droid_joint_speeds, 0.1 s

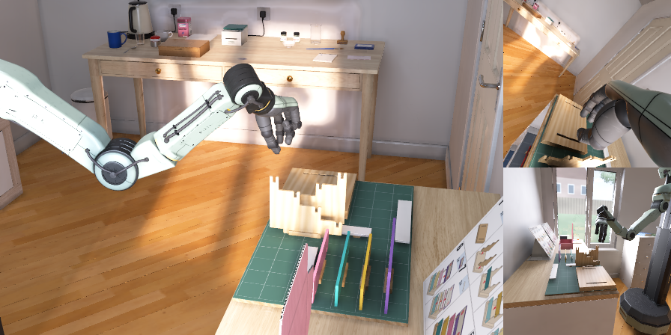R joints -6 45 86 42 -96 -49, 733 226 219, 17 19 -97, 30 92 23, 22, tips 20 34 148, 31 75 150, 8 76 149, -13 48 79. Torso joints 612. Base. Camera 917 -1154 793, -17 89 -42, 98 18 -2

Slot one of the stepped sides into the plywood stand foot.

[0.05, 0.08, -0.12, -0.02, -0.04, -0.16, 0.81, 0.000, 0.030, -0.008, 0.000, -0.016, -0.007, 0.000, -0.019, -0.007, 0.000, 0.000, 0.000, 0.000, 0.000, 0.000, 0.00]
